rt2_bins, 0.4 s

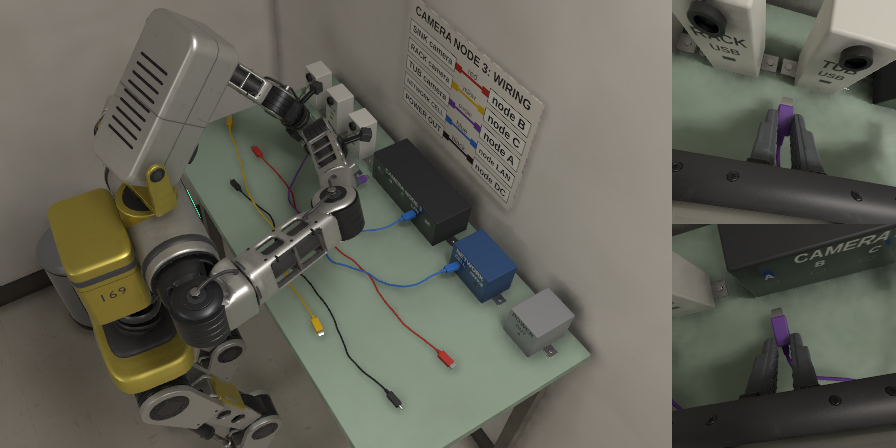R 519 133 57, 44 3 -90, 6 -100 0, 15. L 520 292 53, 58 4 -81, 7 -100 0, 15. Base. Camera -14 -808 1222, 29 56 -78, 89 -45 1

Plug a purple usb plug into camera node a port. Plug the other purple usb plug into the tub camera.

0 146 127 128 127 126 130 255 128 128 128 128 128 128 255 128 128 128
